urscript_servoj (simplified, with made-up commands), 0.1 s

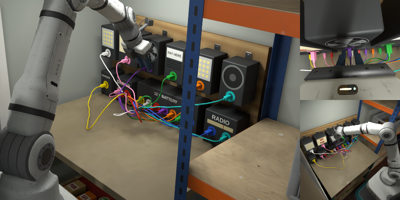R joints -25 26 90 -21 37 39, 679 237 208, 51 0 -86, 0 -100 0, 25. Torso joints 441. Camera -289 -744 667, 65 64 -40, 71 -70 4
servoj([-0.4380, 0.4585, 1.5775, -0.3615, 0.6478, 0.6772])
rq_move(196)
set_torso([0.441])

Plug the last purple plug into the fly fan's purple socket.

servoj([-0.4430, 0.4408, 1.5878, -0.3624, 0.6561, 0.6807])
